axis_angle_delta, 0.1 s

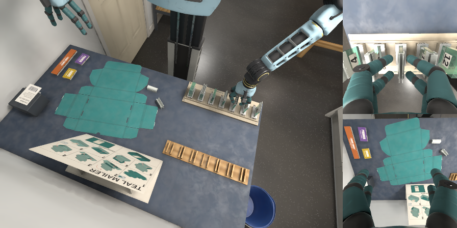R 333 -340 410, 0 0 -100, 0 100 0, 112, tips 19 -66 131, 19 66 131, -19 66 131, -19 -66 131. L 210 385 104, -1 2 -100, -2 -100 -2, 24, tips 19 20 131, 19 -20 131, -19 -20 131, -19 20 131. Base. Camera 742 207 830, -41 -14 -90, -35 94 2

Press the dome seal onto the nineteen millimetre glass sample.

right position: 0.0 0.0 0.0; index: 0.0 0.0 0.0; middle: 0.0 0.0 0.0; ring: 0.0 0.0 0.0
left position: 0.0 -0.8 2.7; rotation: -0.74 -0.28 0.62 1.1; gripper: 3.8; thumb: 0.0 0.8 0.0; index: 0.0 -0.6 0.0; middle: 0.0 -0.8 0.0; ring: 0.0 0.7 0.0
base: 0.0 0.0 0.0
